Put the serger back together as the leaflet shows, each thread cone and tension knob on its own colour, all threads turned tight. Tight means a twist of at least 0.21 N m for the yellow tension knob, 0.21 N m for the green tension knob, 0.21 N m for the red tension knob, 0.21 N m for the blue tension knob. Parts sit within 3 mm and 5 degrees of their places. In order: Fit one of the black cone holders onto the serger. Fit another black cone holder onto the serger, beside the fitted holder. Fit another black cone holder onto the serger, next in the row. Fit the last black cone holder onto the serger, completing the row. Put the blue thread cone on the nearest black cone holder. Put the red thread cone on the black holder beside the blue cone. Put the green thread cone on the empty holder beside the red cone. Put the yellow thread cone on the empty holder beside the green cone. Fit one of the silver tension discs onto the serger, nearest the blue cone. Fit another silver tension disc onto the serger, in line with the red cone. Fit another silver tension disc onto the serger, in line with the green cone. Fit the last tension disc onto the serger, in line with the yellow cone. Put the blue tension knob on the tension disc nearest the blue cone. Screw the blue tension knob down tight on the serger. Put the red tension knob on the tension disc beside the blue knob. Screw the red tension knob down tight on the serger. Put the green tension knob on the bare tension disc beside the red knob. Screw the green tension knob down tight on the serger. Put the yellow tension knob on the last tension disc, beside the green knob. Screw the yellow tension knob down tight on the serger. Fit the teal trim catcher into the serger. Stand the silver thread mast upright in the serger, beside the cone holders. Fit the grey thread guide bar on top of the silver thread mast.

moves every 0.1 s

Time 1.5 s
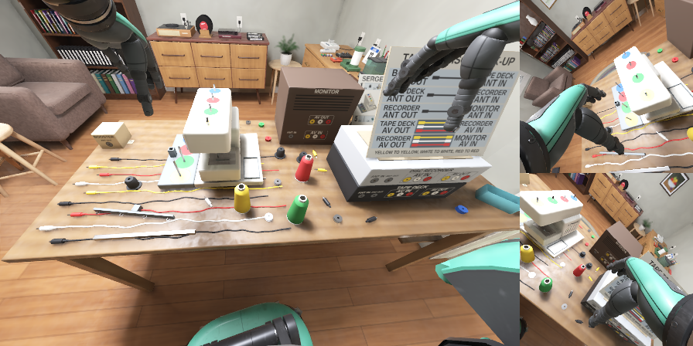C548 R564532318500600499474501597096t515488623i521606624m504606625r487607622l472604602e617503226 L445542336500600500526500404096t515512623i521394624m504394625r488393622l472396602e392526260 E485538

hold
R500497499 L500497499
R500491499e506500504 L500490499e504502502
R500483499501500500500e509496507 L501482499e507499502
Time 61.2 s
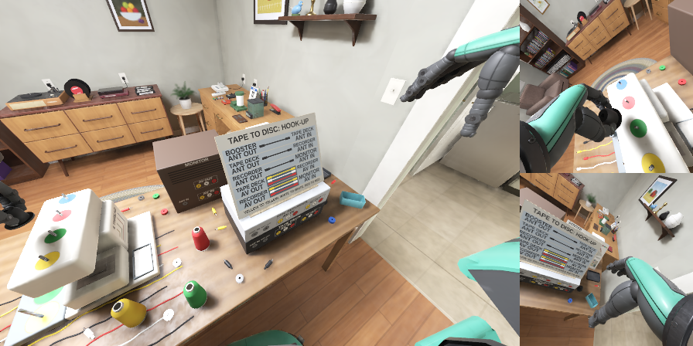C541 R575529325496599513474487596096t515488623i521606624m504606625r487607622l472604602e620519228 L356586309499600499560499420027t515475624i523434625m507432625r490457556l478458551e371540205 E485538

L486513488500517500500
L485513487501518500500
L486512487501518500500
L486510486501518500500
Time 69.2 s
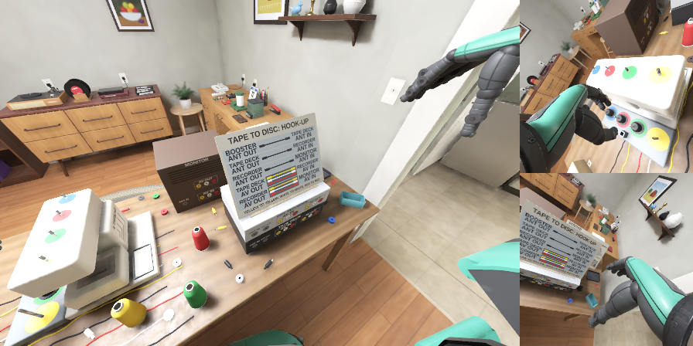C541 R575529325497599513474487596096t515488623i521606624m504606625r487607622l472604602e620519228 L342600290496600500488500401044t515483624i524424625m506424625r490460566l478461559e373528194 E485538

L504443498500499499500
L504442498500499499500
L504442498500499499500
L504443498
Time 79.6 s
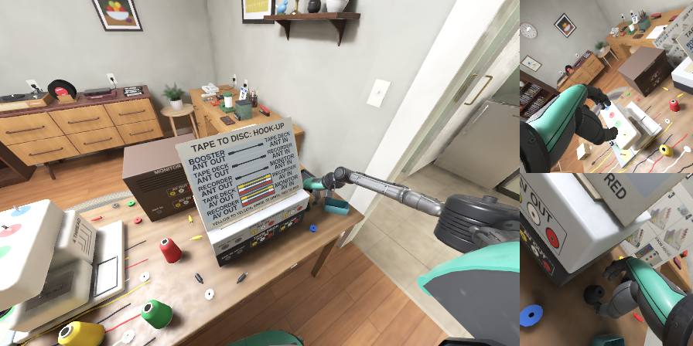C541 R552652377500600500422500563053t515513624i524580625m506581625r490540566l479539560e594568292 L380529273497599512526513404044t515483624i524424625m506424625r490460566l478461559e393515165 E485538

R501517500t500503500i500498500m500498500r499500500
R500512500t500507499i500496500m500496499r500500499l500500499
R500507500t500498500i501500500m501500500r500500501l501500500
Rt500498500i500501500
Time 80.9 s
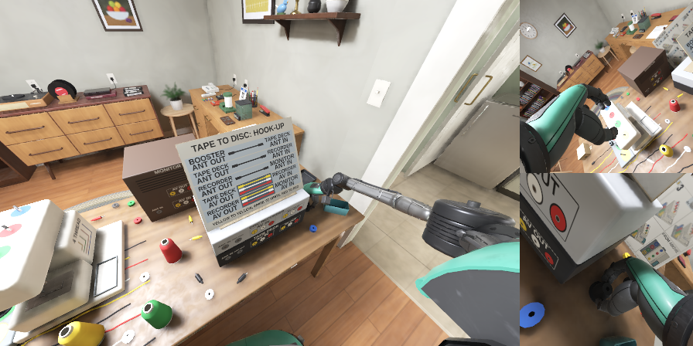C541 R552658377500600500422500563034t515522624i524570625m506572625r490540567l479539560e592571292 L380529273497599512526513404044t515483624i524424625m506424625r490460566l478461559e393515165 E485538

Rt500504500i500495500m500496500
Rt500504500i500495500m500496500
Rt499500500i500499500m500496501
Rt500499500m500496501
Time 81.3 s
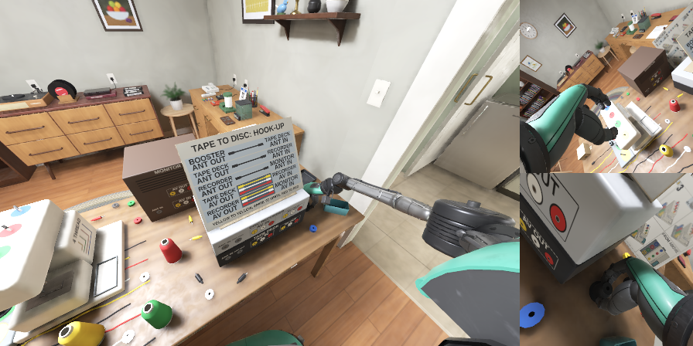C541 R552658377500600500422500563030t515523625i524568626m506568626r490540567l479539560e592571293 L380529273497599512526513404044t515483624i524424625m506424625r490460566l478461559e393515165 E485538

Rt500505499i500497499m500499499r500500499
Rt501512497i499494498m500498498r500500497l500500498
Rt501513497i499494499l500500497
Rt501512498i499494499m500496499r500500497
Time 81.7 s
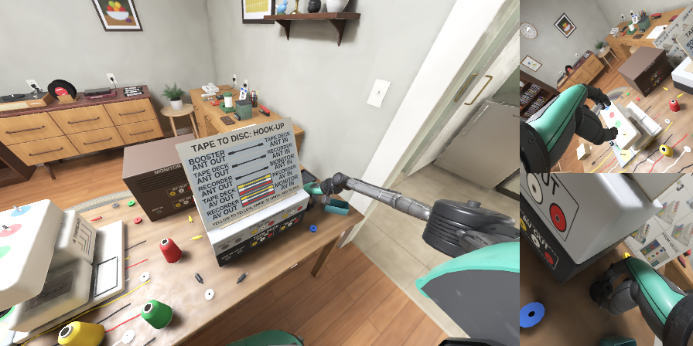C541 R552658377500600500422500563028t515525624i524567625m506569625r490540564l479539557e592571292 L380529273497599512526513404044t515483624i524424625m506424625r490460566l478461559e393515165 E485538

Rt501512497i499493498m500495498r500500497l501500497
Ri499492498r500500497
Rm500494498r500500497l501501498
R500499500t502513497r500500497l500500498
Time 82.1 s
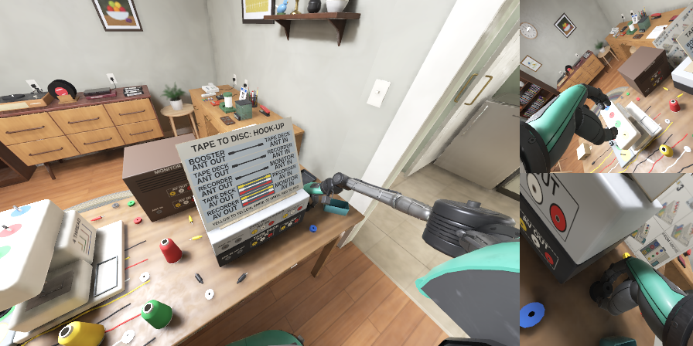C541 R552658377500600500422500563027t515525624i524567625m506568625r490540560l479540555e592571292 L380529273497599512526513404044t515483624i524424625m506424625r490460566l478461559e393515165 E485538

R500495500l500500498
R500488500t502514497i499492498r500501497l500500498
R500476500l500501498
R501464500
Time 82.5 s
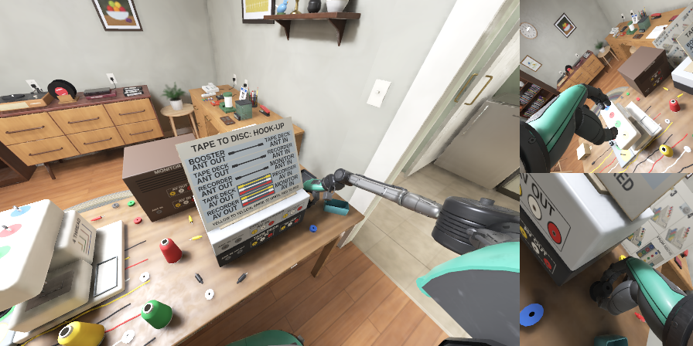C541 R552651377500600500422500563027t515525624i524567625m506568625r490541557l479540552e594568292 L380529273497599512526513404044t515483624i524424625m506424625r490460566l478461559e393515165 E485538

R500453499t502515496i499491498m500494498r500501499l500501499
R500446499500500500500t502516496m500493498l500501499e519473495
R500443500t502517496i498490498r499501499e517472495
R500442500r499501499
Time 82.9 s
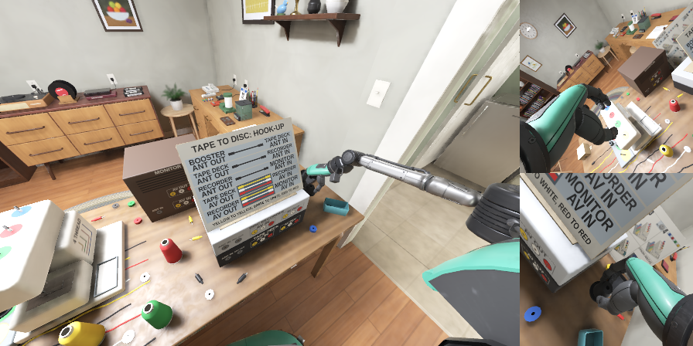C541 R552631377500600501422500563027t515526624i524566626m506568625r490541557l478541551e602558290 L380529273497599512526513404044t515483624i524424625m506424625r490460566l478461559e393515165 E485538

R500443499r499502499
R500442500
R500442500
R500442500
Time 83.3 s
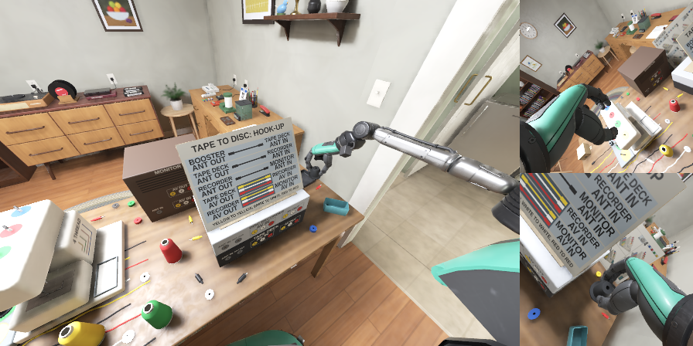C541 R552604377500600501422500563027t515526624i524567626m506568625r490543556l478542551e607550288 L380529273497599512526513404044t515483624i524424625m506424625r490460566l478461559e393515165 E485538

R500443499
R499444499
R498447497500502500500
R495454495500504500500
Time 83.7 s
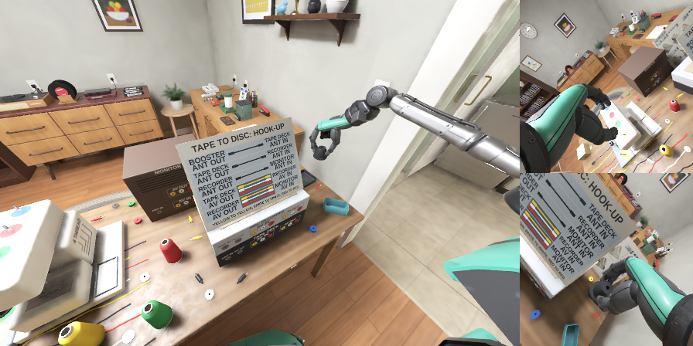C541 R552581376500600501423500564027t515526624i524567626m506568625r490543556l478542551e608545288 L380529273497599512526513404044t515483624i524424625m506424625r490460566l478461559e393515165 E485538

R490468489499509500500
R484480483499513500500
R480491478500516500500
R478497476500519501500
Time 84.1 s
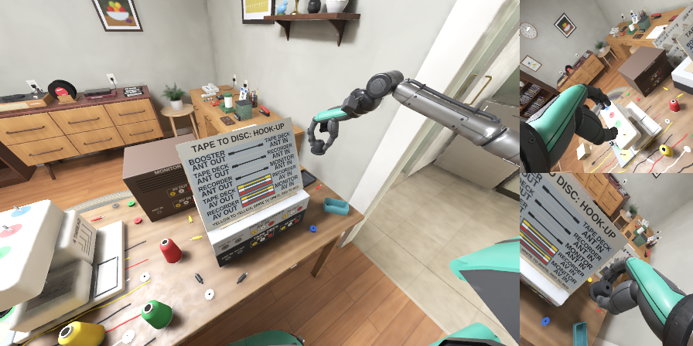C541 R545574369500600500437500578027t515526624i524567626m506568625r490543556l478542551e610542285 L380529273497599512526513404044t515483624i524424625m506424625r490460566l478461559e393515165 E485538

R476500475500520501500e506494492
R476500475500520501500
R476500475500520501500
R476501475499519500500
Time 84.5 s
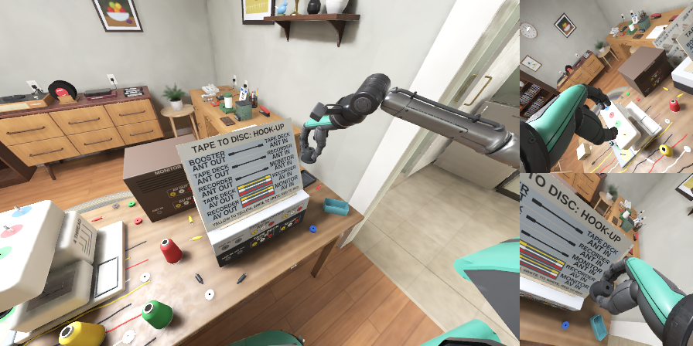C541 R536574359499600501460499591027t515526624i524567626m506568625r490543556l478542551e611541283 L380529273497599512526513404044t515483624i524424625m506424625r490460566l478461559e393515165 E485538

R477500477499518500500
R479499479500517500500
R483500483500514501500
R488500488499509500500
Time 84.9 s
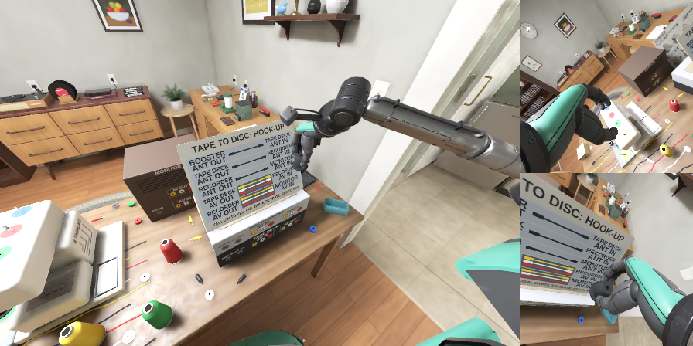C541 R527574350499600501484499599027t515526624i524567626m506568625r490543556l478542551e608542288 L380529273497599512526513404044t515483624i524424625m506424625r490460566l478461559e393515165 E485538

R495500494499505500500
hold
hold
hold
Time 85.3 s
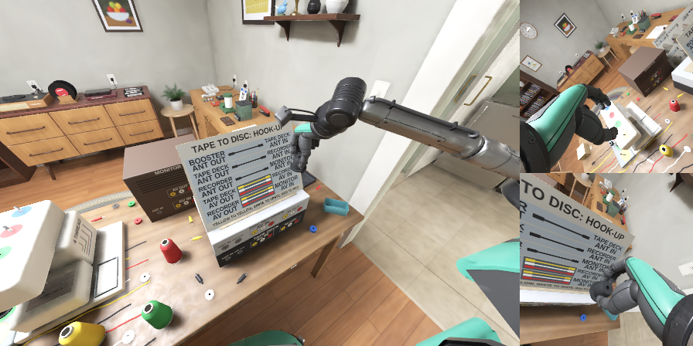C541 R526574349499600500487500599027t515526624i524567626m506568625r490543556l478542551e606543289 L380529273497599512526513404044t515483624i524424625m506424625r490460566l478461559e393515165 E485538

B500501500
B499504501
B497509503
B496513504
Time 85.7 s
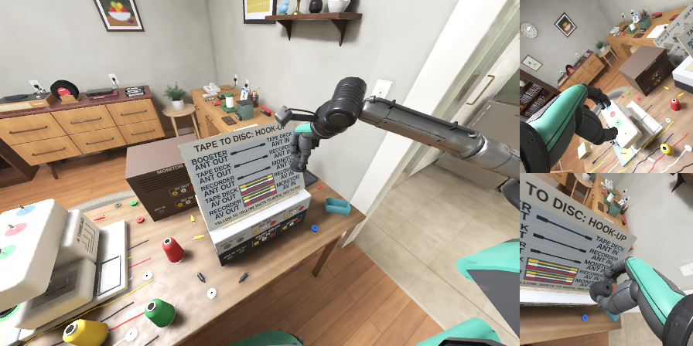C541 R526575349499600500487500599027t515526624i524567626m506568625r490543556l478542551e607543289 L380529273496599512526513404044t515483624i524424625m506424625r490460566l478461559e393515165 E485538

B495517504
B494520505
B493523506
B492526507
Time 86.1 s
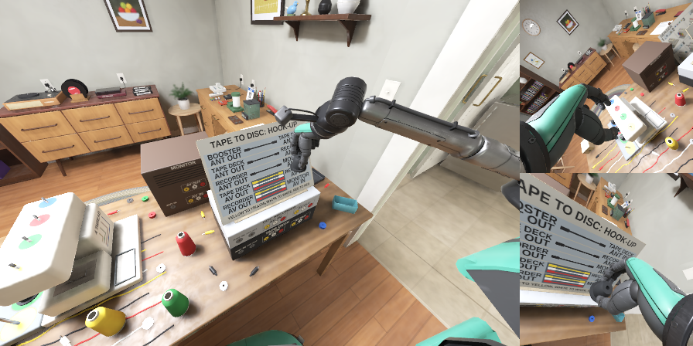C541 R526574349499600500487500599027t515526624i524567626m506568625r490543556l478542551e608543290 L380529273497599512526513404044t515483624i524424625m506424625r490460566l478461559e394515166 E485538

B491530508
B490533509
B489536509
R498499499 B488539510
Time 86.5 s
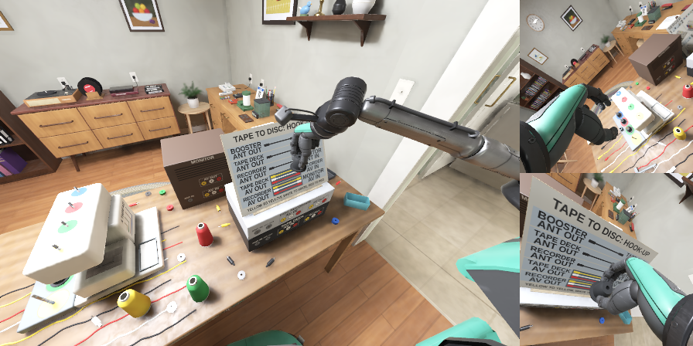C541 R526574349499600500487500599027t515526624i524567626m506568625r490543556l478542551e608543290 L380529273497599512526513404044t515483624i524424625m506424625r490460566l478461559e394515167 E485538

B488542511
B487543511
B486545511
B486547512
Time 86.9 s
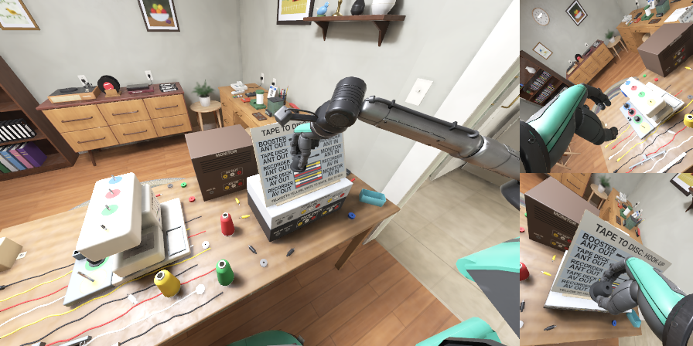C541 R526574349499600500487500599027t515526624i524567626m506568625r490543556l478542551e609543290 L380529273497599512526513404044t515483624i524424625m506424625r490460566l478461559e395515167 E485538

B486549513
B485549513
B484550513
B484551514
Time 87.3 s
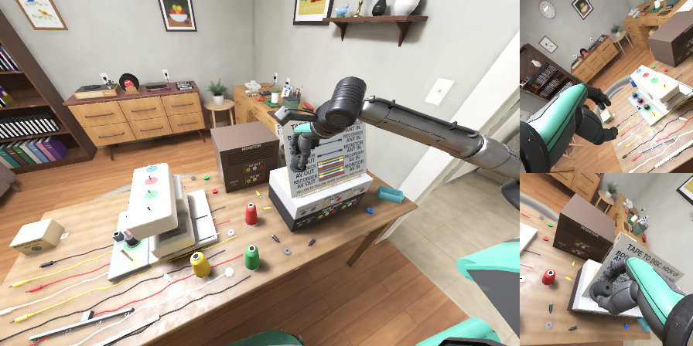C541 R526574349499600500487500599027t515526624i524567626m506568625r490543556l478542551e609543290 L380529273497599512526513404044t515483624i524424625m506424625r490460566l478461559e395515167 E485538

B484552514
B484552513
B485552513
B485551513
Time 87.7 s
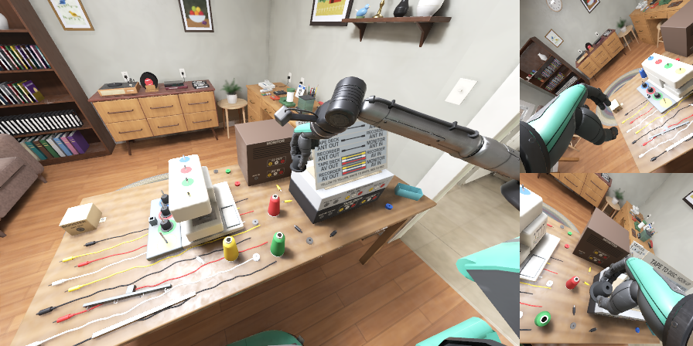C541 R526574349499600500487500599027t515526624i524567626m506568625r490543556l478542551e609543291 L380529273497599512526513404044t515483624i524424625m506424625r490460566l478461559e395515167 E485538

Rt503516496i499489497 B485550513
B485549513
B485548513
B485546512
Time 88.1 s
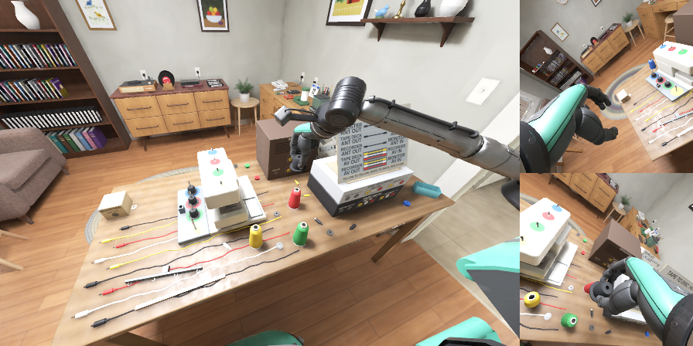C541 R526574349499600500487500599026t516526624i524566626m506568625r490543556l478542551e606543290 L380529273497599512526513404044t515483624i524424625m506424625r490460566l478461559e393515165 E485538

B486544512
B487542511
B488540510
B489538510
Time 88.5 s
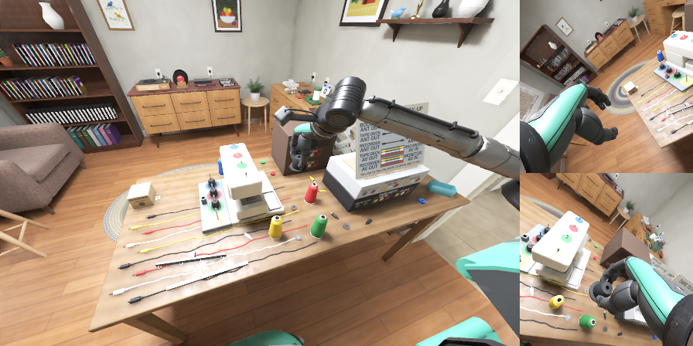C541 R526574349499600500487500599026t516526624i524566626m506568625r490543556l478542551e609543290 L380529273497599512526513404044t515483624i524424625m506424625r490460566l478461559e395515167 E485538

B490535509
B491532508
B491529508
B492526507
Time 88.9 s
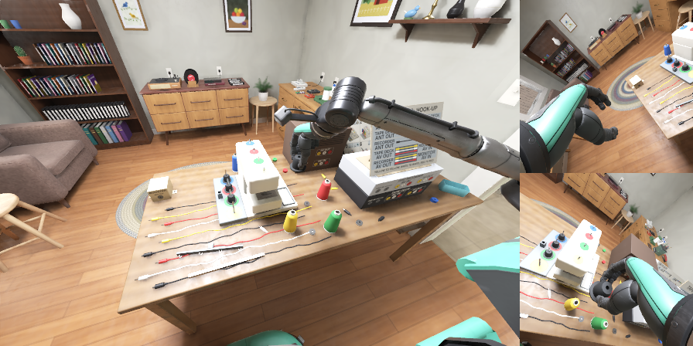C541 R526574349499600500487500599026t516526624i524566626m506568625r490543556l478542551e607543290 L380530273497599512526513404044t515483624i524424625m506424625r490460566l478461559e393515165 E485538

B493522506
B495518505
B496515504
B497511503
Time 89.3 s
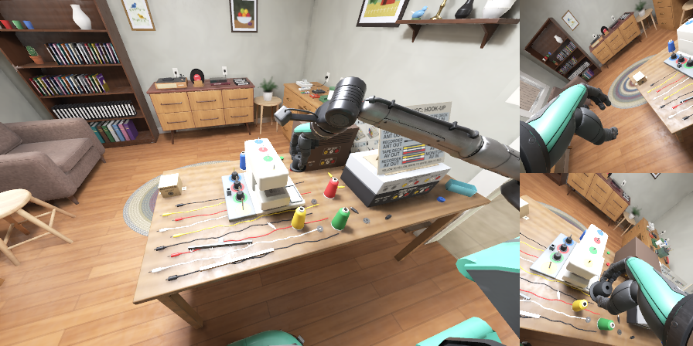C541 R526574349499600500487500599026t516526624i524566626m506568625r490543556l478542551e607543290 L380529273497599512526513404044t515483624i524424625m506424625r490460566l478461559e393515166 E485538

B498507502
B499504501
hold
hold
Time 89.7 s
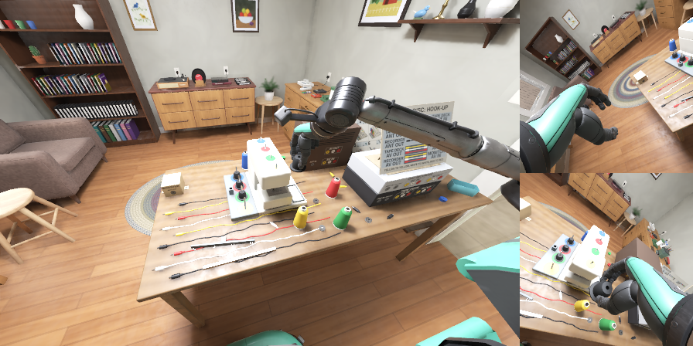C541 R526574349499600500487500599026t516526624i524566626m506568625r490543556l478542551e606543290 L380529273497599512526513404044t515483624i524424625m506424625r490460566l478461559e393515165 E485538

R494504503500503500500
R487510506500507500500
R476518510500511500500
R469523515500515500500t501516496i498489496
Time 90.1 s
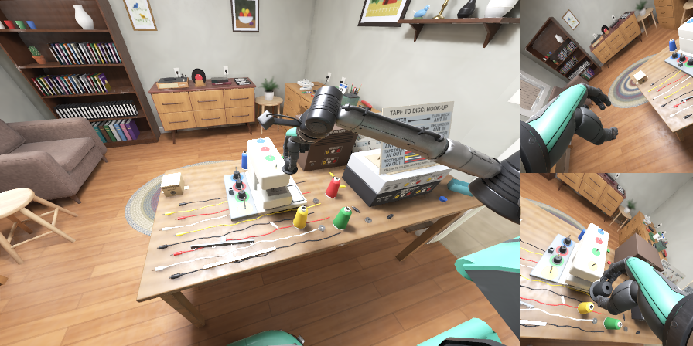C541 R519580352499600500499500600026t516526624i524566626m506568625r490543556l478542551e601546295 L380529273497599512526513404044t515483624i524424625m506424625r490460566l478461559e393515166 E485538

R464526517500518500500
R462526518501519500500
R460522518501520500500
R460517518501520500500
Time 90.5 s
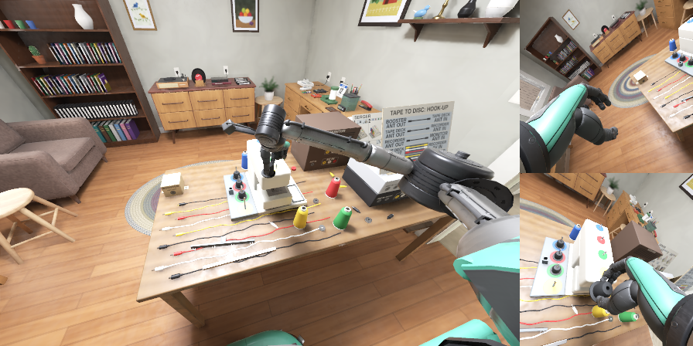C541 R503590360499600500527500596026t516525624i524566625m506567625r490543556l478542551e580553308 L380529273496599512526513404044t515483624i524424625m506424625r490460566l478461559e393515165 E485538

R460510517501520500500e444504518
R461506517501520500500e443500514
R464507516501518501500e446500509
R469514514501515500500
